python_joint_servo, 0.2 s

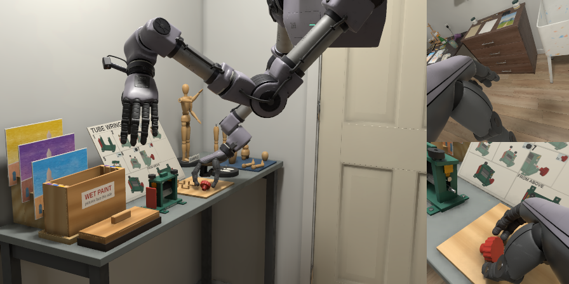R joints -30 44 64 153 -16 -78, 216 -530 34, 24 29 -92, 88 -47 8, 47, tips 15 16 124, 23 78 126, 5 77 125, -11 40 66, -27 38 60. L joints 34 -12 91 131 108 -113, 597 198 373, 12 -2 -99, -13 -99 0, 96, tips 15 12 123, 26 -105 124, 5 -106 125, -16 -106 122, -40 -102 103. Torso joints 686. Base. Camera 760 1426 601, -28 -94 -20, -96 28 0
right.servo_j([-0.524, 0.761, 1.112, 2.665, -0.284, -1.358])
right.gripper.move(0.047)
right.move_thumb(0.015, 0.016, 0.124)
right.move_index(0.023, 0.078, 0.126)
right.move_middle(0.005, 0.077, 0.125)
right.move_ring(-0.011, 0.040, 0.066)
right.move_little(-0.027, 0.038, 0.060)
left.servo_j([0.593, -0.202, 1.583, 2.279, 1.885, -1.969])
left.gripper.move(0.096)
left.move_thumb(0.015, 0.012, 0.123)
left.move_index(0.026, -0.105, 0.124)
left.move_middle(0.005, -0.106, 0.125)
left.move_ring(-0.016, -0.106, 0.122)
left.move_little(-0.040, -0.102, 0.103)
torso.move(0.686)
base.move(0.000, 0.000, 0.000)

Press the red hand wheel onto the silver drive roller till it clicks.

right.gripper.move(0.038)
right.move_thumb(0.015, 0.022, 0.124)
right.move_index(0.022, 0.073, 0.126)
right.move_middle(0.005, 0.072, 0.125)
